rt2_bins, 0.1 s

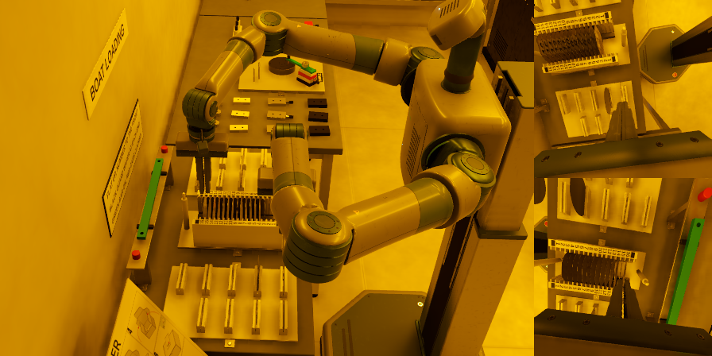R 652 -9 149, 0 0 -100, 100 0 0, 4. L 441 179 190, 0 0 -100, -100 0 0, 0. Base. Camera 476 1219 1191, 1 -77 -63, -100 -2 2

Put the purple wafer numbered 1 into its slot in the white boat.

0 121 113 129 128 128 128 217 132 112 133 128 128 128 255 128 128 128
